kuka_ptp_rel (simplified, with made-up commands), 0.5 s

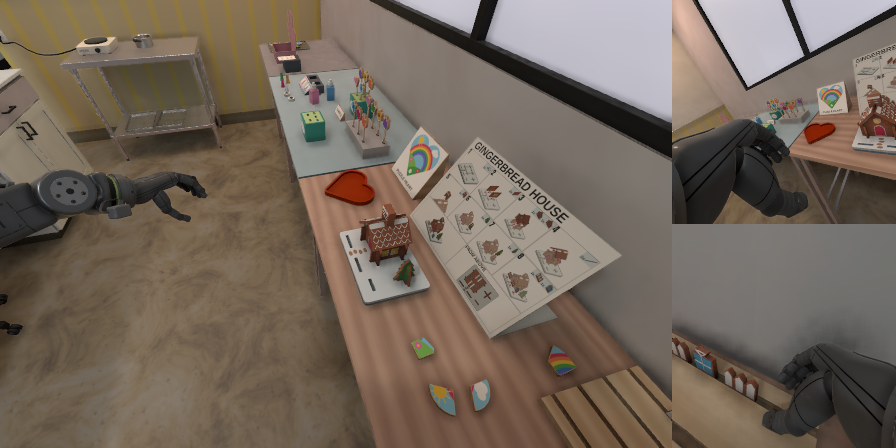R joints 127 138 -138 57 134 -28 -36, 124 -720 47, 47 18 -87, 42 -91 4, 36, tips 12 15 105, 18 63 106, 3 64 105, -11 64 102, -23 65 92. L joints 82 82 -93 101 114 -24 -12, 541 340 301, 22 -38 -90, -91 25 -32, 45, tips 12 -10 104, 18 -68 106, 4 -68 105, -10 -69 102, -23 -70 92. Torso joints 892. Base. Camera 131 6 703, 69 6 -72, 9 -100 0

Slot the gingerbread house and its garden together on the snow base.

R: PTP_REL {A1 0.02, A2 -0.05, A3 -0.27, A4 0.37, A5 -0.16, A6 0.44, A7 0.35}
R: GRIP(32.2)
R: SET_thumb({thumb_x 0.0, thumb_y 4.1, thumb_z 0.0})
R: SET_index({index_x 0.0, index_y -3.4, index_z 0.0})
R: SET_middle({middle_x 0.0, middle_y -2.5, middle_z 0.5})
R: SET_ring({ring_x 0.0, ring_y -2.5, ring_z 0.0})
R: SET_little({little_x -0.3, little_y -1.7, little_z -0.7})
